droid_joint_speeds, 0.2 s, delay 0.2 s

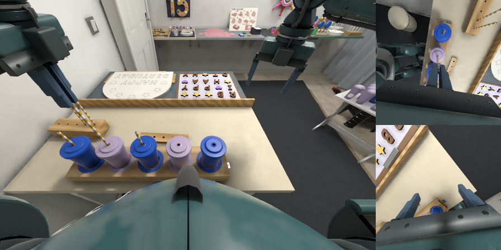R joints 119 48 -103 94 -70 96 -105, 471 -248 1084, 1 1 -100, -50 -87 -1, 94. L joints 146 56 -110 121 129 -103 152, 307 237 1149, -2 7 -100, 100 1 -2, 6. Torso joints 370. Base. Head 0 48. Camera 108 0 1296, 67 0 -74, 0 -100 0

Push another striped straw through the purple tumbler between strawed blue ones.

[0.01, 0.00, 0.00, 0.00, 0.00, 0.01, 0.00, 0.14, -0.20, 0.11, -0.34, 0.40, -0.40, 0.47, 0.11, 0.93, -0.003, 0.000, 0.000, 0.00, 0.00, 0.00]
